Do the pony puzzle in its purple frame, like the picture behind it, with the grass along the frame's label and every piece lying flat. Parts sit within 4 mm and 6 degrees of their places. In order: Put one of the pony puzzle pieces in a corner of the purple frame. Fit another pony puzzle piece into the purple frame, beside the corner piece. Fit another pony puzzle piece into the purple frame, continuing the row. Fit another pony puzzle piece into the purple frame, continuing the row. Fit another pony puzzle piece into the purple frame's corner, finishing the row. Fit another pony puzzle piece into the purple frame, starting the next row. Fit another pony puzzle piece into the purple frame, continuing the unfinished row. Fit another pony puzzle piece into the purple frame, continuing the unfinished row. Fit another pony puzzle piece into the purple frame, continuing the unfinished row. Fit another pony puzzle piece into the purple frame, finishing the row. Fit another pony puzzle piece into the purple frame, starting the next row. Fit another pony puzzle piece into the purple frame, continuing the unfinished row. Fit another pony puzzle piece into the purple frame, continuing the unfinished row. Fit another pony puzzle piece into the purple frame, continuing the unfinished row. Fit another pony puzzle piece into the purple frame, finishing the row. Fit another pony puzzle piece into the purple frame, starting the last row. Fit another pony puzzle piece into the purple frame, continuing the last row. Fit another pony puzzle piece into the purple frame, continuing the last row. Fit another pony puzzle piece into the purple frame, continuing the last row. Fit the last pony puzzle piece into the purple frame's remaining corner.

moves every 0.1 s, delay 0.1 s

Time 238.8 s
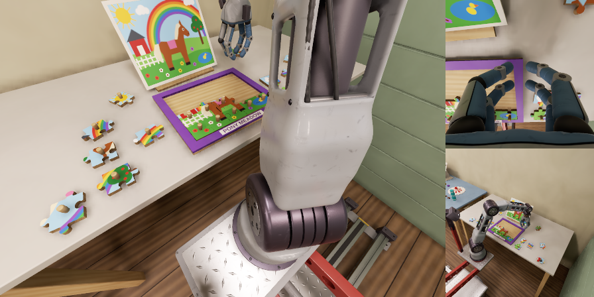C552 R513563412500600499583501556020t518482647i518518646m482517646r482482646e523475322

R508501556
R507501553501501499500
R506502547
R505503541
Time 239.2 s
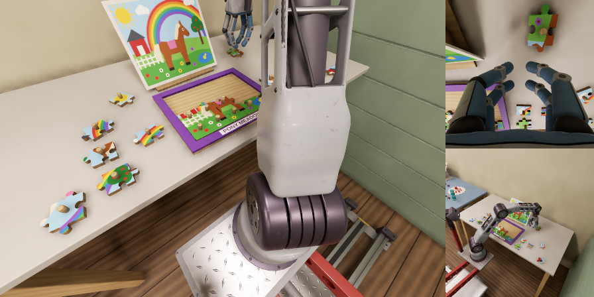C552 R516563435500600499583500555020t518482647i518518646m482517646r482482646e523488342

R505506531
R503511520
R502510510
R500506504
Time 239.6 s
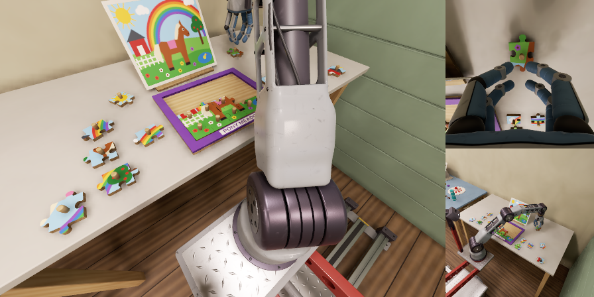C552 R518566448501600499583500555020t518482647i518518646m482517646r482482646e523500354

hold
hold
hold
hold
R501506500
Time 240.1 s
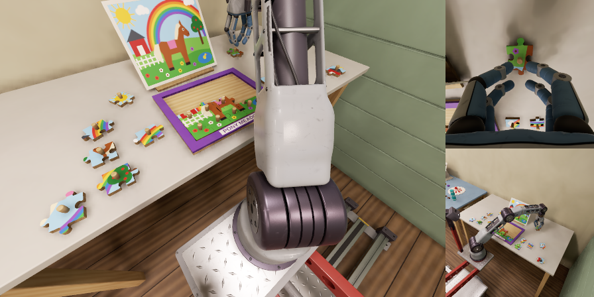C552 R518567449501600500583500555020t518482647i518518646m482517646r482482646e523501355

R501513500
R501518500500500501500
R500517500t500502500i500499500m500499500r500501500
R500514500t500505500i500495500m500496500r500504500
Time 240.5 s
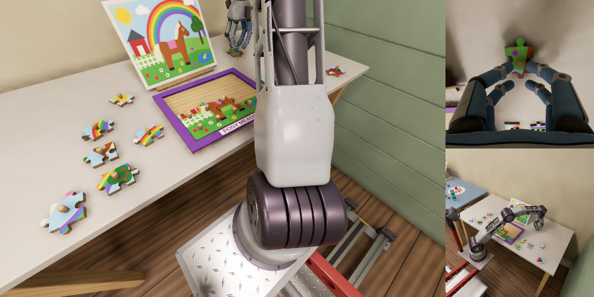C552 R519572449500600500583500555020t518482647i518518646m482517646r482482646e524501355

R500512499t500505500
R500507500t500505500i500495500m500496500r500504500
Rt500505500i500495500m500496500r500505500
Rt500501500i500498500m500496500
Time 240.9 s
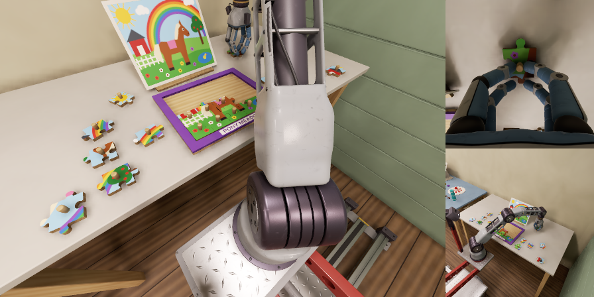C552 R518576449500600500583500555010t518488647i518514647m482514646r482486646e524501356

Ri500500499m500496500r500505500
Ri500500499m500496500r500505500
Rm500496500r500505500
Rm500495500r500505500
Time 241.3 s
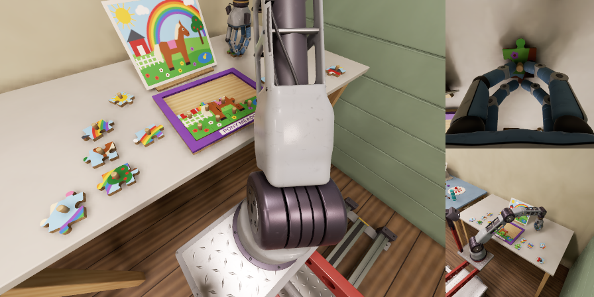C552 R518576449500600500583500555010t518488647i518514646m482509646r482491647e524501356

Rt500502499m500498500r500502500
Rt500505498i500494498m500496498r500504498
Rt500507497i500491497m500493496r500507496
Rr500507496
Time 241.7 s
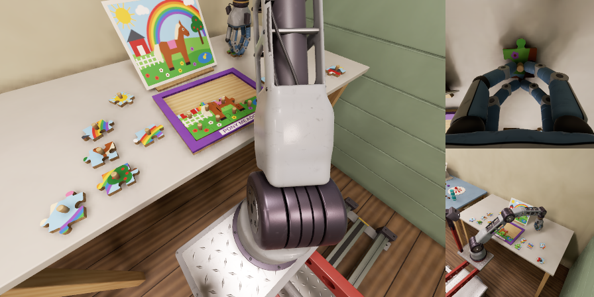C552 R518576449500600500583500555009t518489646i518514646m482507646r482494646e524501356

R500498500i500491497r500507497
R500492500
R500483499500498500500
R501472493500490500500
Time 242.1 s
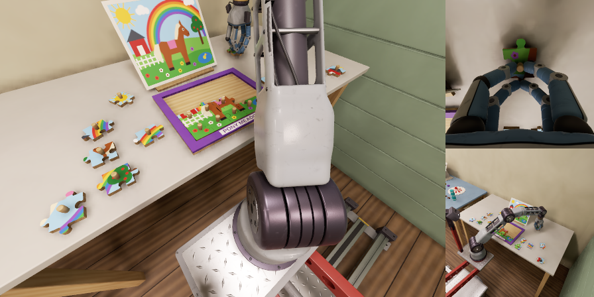C552 R518574449500600500583500555008t518489646i518513646m482506646r482494646e524501356

R502465485500479500500
R503470473500469500500
R502482464500462500500
R502492461500459500500
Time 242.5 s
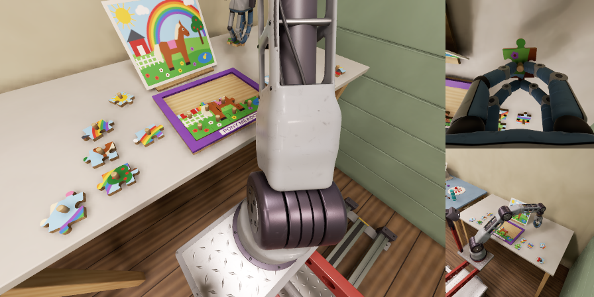C552 R519563441500600500561500580008t518489646i518513646m482506646r482494646e524494349

R501498464500458500500
R500500467499458499500
R499499469499458499500
R498500470499458500500
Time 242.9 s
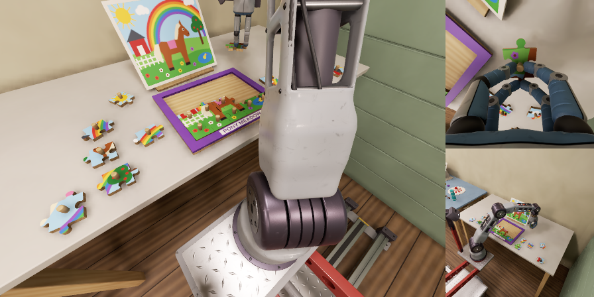C552 R519561427501600500505500600008t518489646i518513646m482506646r482494646e525483335

R498500471500458500500
R497500472500458500500
R496499471499458500500
R495500470499459500500
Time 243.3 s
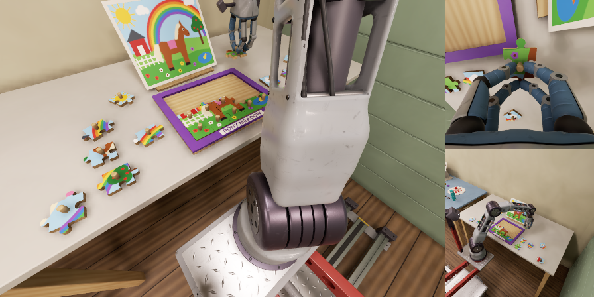C552 R518561415500600501448500585008t518489646i518513646m482506646r482494646e525476324

R495500470500459500500
R494500469500458500500
R493500467499458500500
R493499465499458500500
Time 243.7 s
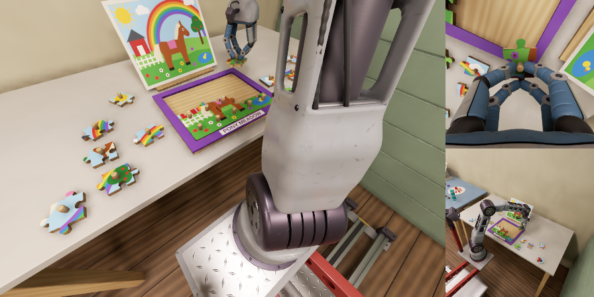C552 R516561402500600501409500541008t518489646i518513646m482506646r482494646e525471313

R493499462500458500500
R492500459500458500500
R492500456499459500500
R494502454499462500500
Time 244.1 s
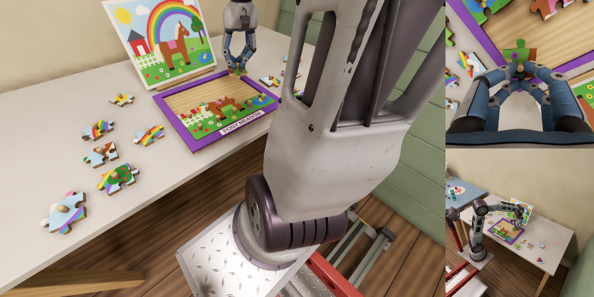C552 R513562386500600501402500482008t518489646i518513646m482506646r482494646e525467299

R495505455500467500500
R496511464500477500500
R497516476499487500500
R499518488499495500500
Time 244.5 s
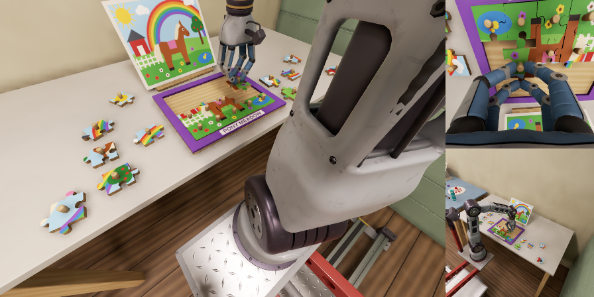C552 R510563370500600501416500446008t518489646i518513646m482506646r482494646e527464283

R500515496
R500508500
hold
R500500500
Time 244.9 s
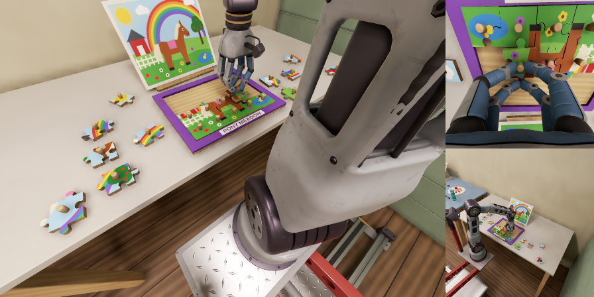C552 R510570367500600500418500442008t518489646i518513646m482506646r482494646e527465284

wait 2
R500501501
R501503501
R501503501499501501500
R501503501
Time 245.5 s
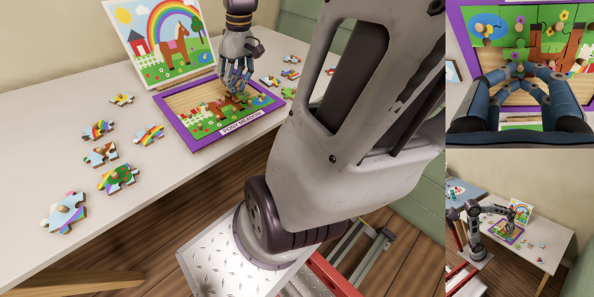C552 R511570367500600500418500443008t518489646i518513646m482506646r482494646e527465284

R500503501
R500503500
R500503500
R500503500
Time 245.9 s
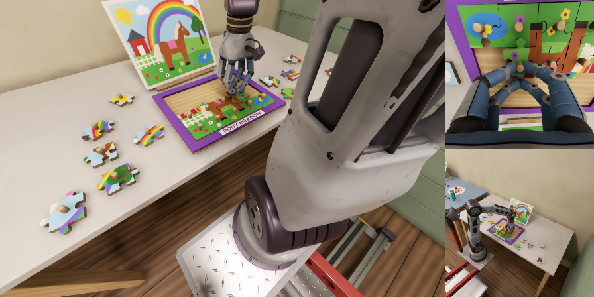C552 R511572368499600499418499443008t518489646i518513646m482506646r482494646e527465286

R500503500
R500504500
R500504500
R500504500
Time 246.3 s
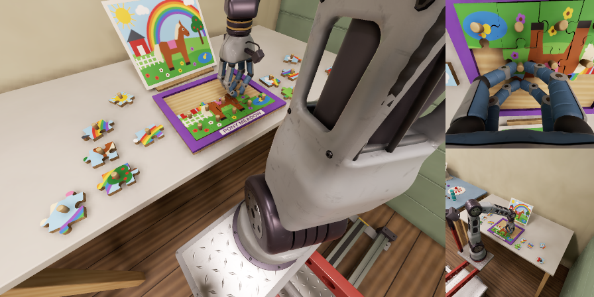C552 R511573368499600499418499443008t518489646i518513646m482506646r482494646e527465286

R500503500
hold
R500501499t500505499i500491496
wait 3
Rt500504499i500493497m500495498r500505498
Rt500501499i500498499m500498499r500502499
Rt500499500i500501500m500501500r500499500
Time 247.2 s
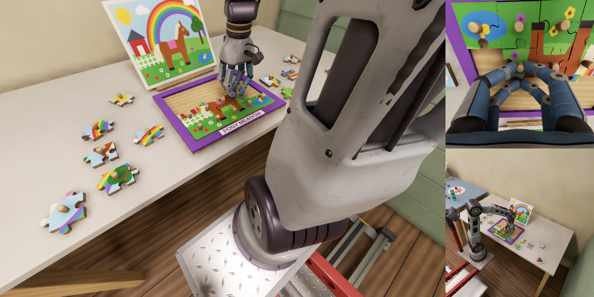C552 R511574368499600500418499443008t518489647i518514646m482507646r482494646e527465287

hold
R500501500t500499500i500501500m500501500r500499500
Rt500498500i500501500m500501500r500499500
Rt500496500i500503500m500503500r500497500
Rt500492500i500506500m500509500r500491500
Rt500491500i500506500r500491500
Rt500492500i500506500r500492500
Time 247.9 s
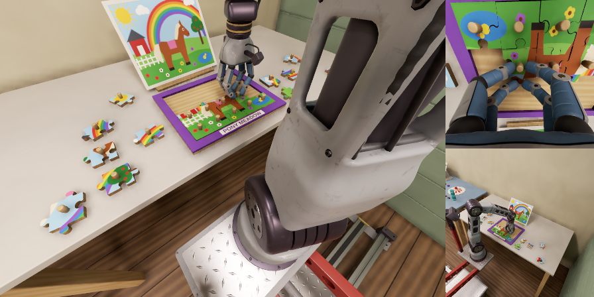C552 R511574368499600499418499443017t518484646i518518646m482512646r482488646e527465287

R500499500t500495501i500505501m500504501
R500491500
R503483501500501500500t500501501i500501501
R515478503500509500500t500503500i500498500
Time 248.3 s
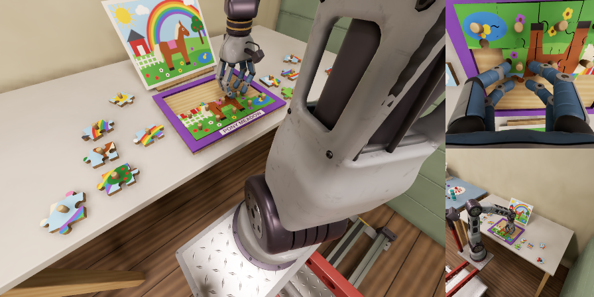C552 R511572367499600499418499443029t518478647i518523647m482518647r482482646e527465286

R529479507500518500500t500504500i500497500
R539486509500529500500i500496500
R544495510500536500500i500496500
R544499509500540499500
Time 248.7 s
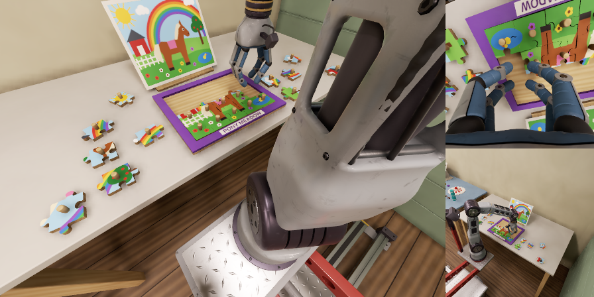C552 R523565370498600500404498471022t518482647i518520647m482518647r482482646e528465283

R543500508500541499500
R541500507499541499500
R541500506499541499500
R542500505500541499500
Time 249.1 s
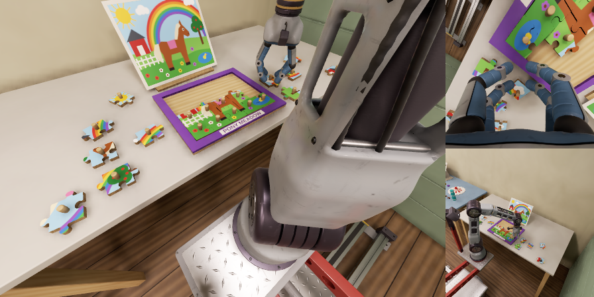C552 R541565373499600499404499529020t518482647i518518647m482518647r482482646e530465287

R544501504500540499500
R542501504500534499500
R537502505500526499500
R527506504500515499500
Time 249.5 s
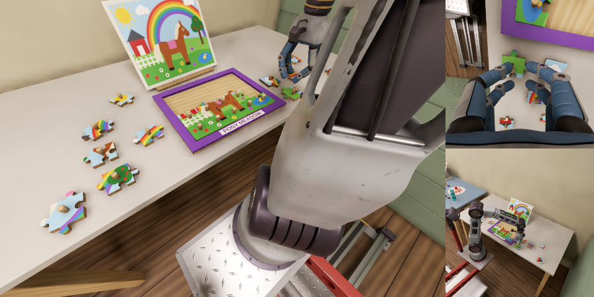C552 R558565375499600500432499573020t518482647i518518647m482518647r482482646e533466291

R517508503500506499500
R508506501
hold
hold
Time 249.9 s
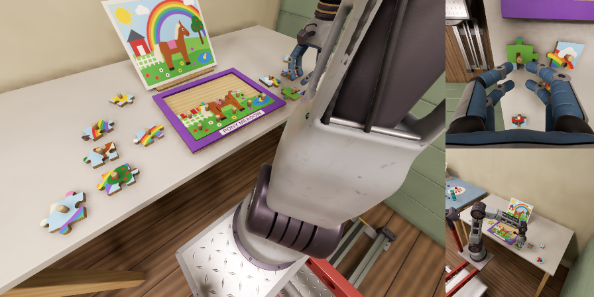C552 R565567376500600500439500579020t518482647i518518647m482518647r482482646e535467295

hold
hold
R500507500
R500513500
R500517501500501500500
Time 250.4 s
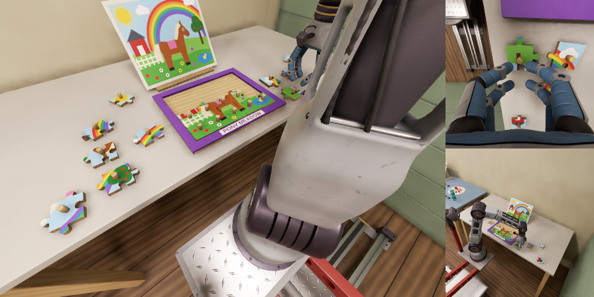C552 R564568375500600500439500579020t518482647i518518647m482518647r482482646e535466294

R499516500t500502500i500497500m500498500r500501501
R499515500t500506500i500494500m500495500r500504501
R500511500m500494500
R501507500t500506500i500494500m500494500r500506500
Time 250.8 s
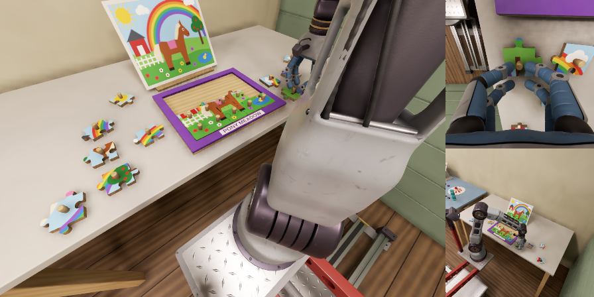C552 R564575376500600500439500579013t518486647i518514647m482515647r482484647e536467298

Rt500506500i500494500m500494500r500506500
Rt500501500i500499500m500494500r500506500
Rt500500499i500499499m500494499r500506499
Rm500495500r500506500
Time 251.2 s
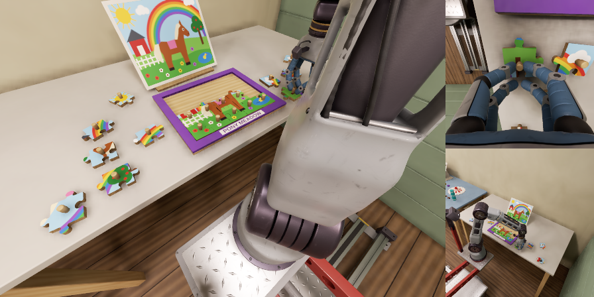C552 R564575375500600500439500580009t518488648i518513648m482509647r482490647e536467298

Rt500506498i500493498m500496498r500504498
Rt500510497i500488496m500493496r500508496
hold
Rt500508497
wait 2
R499500500
R499494500
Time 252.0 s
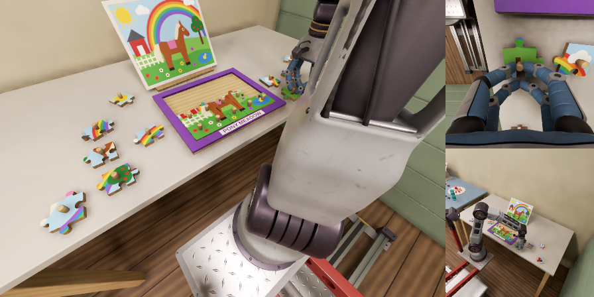C552 R565576376500600500439500579007t518489647i518512647m482506646r482494646e537467298

R499486500500498499500
R494476501500491499500
R487471502500481500500
R477475502500472500500
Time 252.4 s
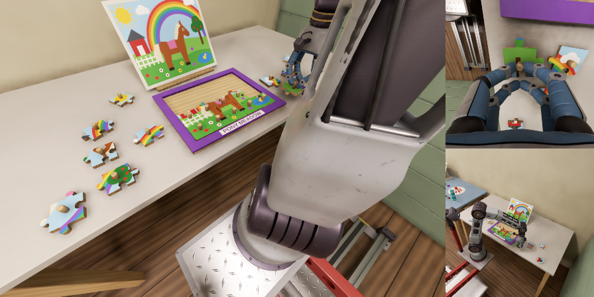C552 R563569376501600500433501574007t518489647i518512647m482506646r482494646e536467296

R470483501500466500500
R466491501500463500500
R467496501500462501500
R467499500500462501500
